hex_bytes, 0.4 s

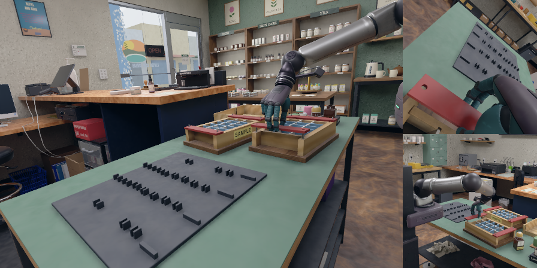R 245 187 729, -3 100 1, -72 -2 -69, 35, tips 15 22 124, 24 71 125, 6 71 125, -9 41 58, -20 38 56. Base. Camera 291, -2 26 97, 100 8 0

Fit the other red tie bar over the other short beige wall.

8067FD882800800800CB9800800800800800800800800800800800800800800800800800800
